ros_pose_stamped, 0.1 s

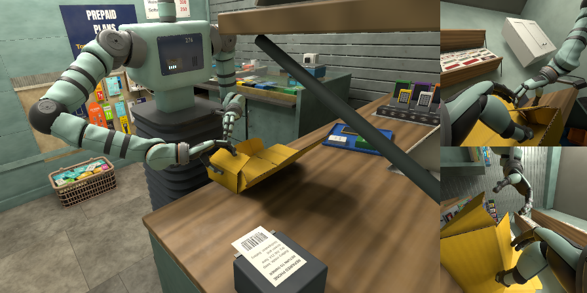R 429 -100 940, 65 47 -60, 1 78 63, 53, tips 13 6 104, 18 72 105, 3 72 105. L 338 -27 972, 37 -60 -71, -66 37 -66, 62, tips 13 -2 104, 17 -77 105, 3 -77 105. Base. Camera 955 -521 1311, -72 55 -43, 63 78 -6
right_pose: {position: {x: 0.4290, y: -0.1005, z: 0.9403}, orientation: {x: 0.122, y: 0.885, z: 0.311, w: 0.325}}
right_gripper: {position: 0.0527}
right_thumb: {thumb_x: 0.0127, thumb_y: 0.0064, thumb_z: 0.1044}
right_index: {index_x: 0.0179, index_y: 0.0717, index_z: 0.1054}
right_middle: {middle_x: 0.0035, middle_y: 0.0717, middle_z: 0.1048}
left_pose: {position: {x: 0.3384, y: -0.0270, z: 0.9720}, orientation: {x: -0.412, y: 0.828, z: -0.378, w: 0.036}}
left_gripper: {position: 0.0620}
left_thumb: {thumb_x: 0.0130, thumb_y: -0.0021, thumb_z: 0.1042}
left_index: {index_x: 0.0174, index_y: -0.0767, index_z: 0.1050}
left_middle: {middle_x: 0.0034, middle_y: -0.0767, middle_z: 0.1050}
base: {forward: 0.0000, left: 0.0000, turn_left: 0.000}

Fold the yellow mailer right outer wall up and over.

right_pose: {position: {x: 0.4290, y: -0.1005, z: 0.9397}, orientation: {x: 0.122, y: 0.885, z: 0.310, w: 0.325}}
right_gripper: {position: 0.0517}
right_thumb: {thumb_x: 0.0127, thumb_y: 0.0063, thumb_z: 0.1044}
right_index: {index_x: 0.0185, index_y: 0.0704, index_z: 0.1055}
right_middle: {middle_x: 0.0035, middle_y: 0.0719, middle_z: 0.1048}
left_pose: {position: {x: 0.3306, y: -0.0473, z: 0.9582}, orientation: {x: -0.442, y: 0.798, z: -0.408, w: 0.033}}
left_gripper: {position: 0.0621}
left_thumb: {thumb_x: 0.0130, thumb_y: -0.0019, thumb_z: 0.1042}
left_middle: {middle_x: 0.0034, middle_y: -0.0769, middle_z: 0.1046}
base: {forward: 0.0001, left: 0.0000, turn_left: 0.000}
